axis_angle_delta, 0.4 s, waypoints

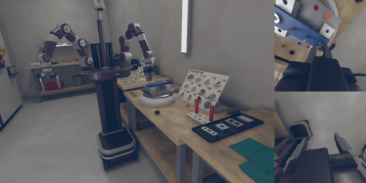R 269 -480 254, 0 0 -100, 0 -100 0, 94. L 331 312 212, 0 0 -100, 39 -92 0, 26. Base. Camera 1553 -272 537, -89 34 -30, 37 93 -6

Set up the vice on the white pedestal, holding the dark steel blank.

right position: 0.0 0.0 0.0
left position: 0.1 0.1 -0.4; gripper: 1.6
base: 0.0 0.0 0.0
